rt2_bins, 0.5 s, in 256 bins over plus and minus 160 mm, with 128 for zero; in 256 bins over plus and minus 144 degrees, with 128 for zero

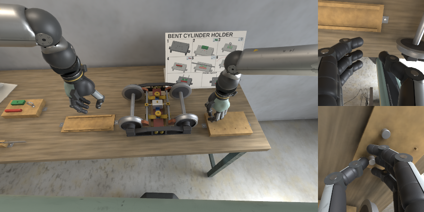R 529 -249 46, -3 -2 -100, -83 -55 4, 9, tips 0 -13 144, 23 2 145, 0 14 147, -23 6 146. L 469 271 194, -1 0 -100, 5 -100 0, 27, tips 0 23 145, 23 -22 147, 0 -22 146, -23 -21 146. Base. Head 1 54. Camera 129 2 673, 58 1 -81, 2 -100 0

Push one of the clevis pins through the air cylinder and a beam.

0 131 154 184 128 129 128 255 128 128 128 128 128 128 128 128 128 128 128 128 128 127 128 128 128 128 200 128 128 128 128 128 128 128 128 128 128 128 128 128 128 128 128 128
